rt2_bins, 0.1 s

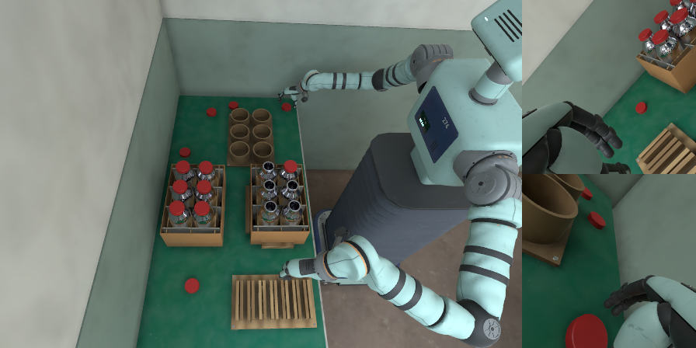R 411 -524 33, 0 0 -100, 87 -50 0, 63, tips 13 2 104, 20 77 106, 5 78 106. L 502 375 312, 0 1 -100, -100 0 0, 16, tips 12 -26 105, 20 -54 105, 5 -54 106. Base. Camera 640 567 1086, -7 -54 -84, -100 3 6

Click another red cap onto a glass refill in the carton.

0 128 128 123 128 128 128 79 127 130 128 128 127 128 128 126 128 128 128 128 128 128 128 207 128 128 128 128 128 128 128 128 128 128 128 128
